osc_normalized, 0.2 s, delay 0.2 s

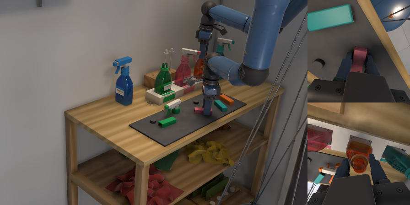R 586 -193 158, 0 0 -100, 43 -90 0, 46. L 360 52 25, 0 0 -100, -69 73 0, 32. Base. Camera -514 1377 828, 59 -67 -45, -72 -69 7

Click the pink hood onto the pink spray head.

[0.000, 0.000, 0.000, 0.000, 0.000, 0.000, 0.01, 0.000, 0.000, 0.000, 0.000, 0.000, 0.000, 0.63, 0.000, 0.000, 0.000]
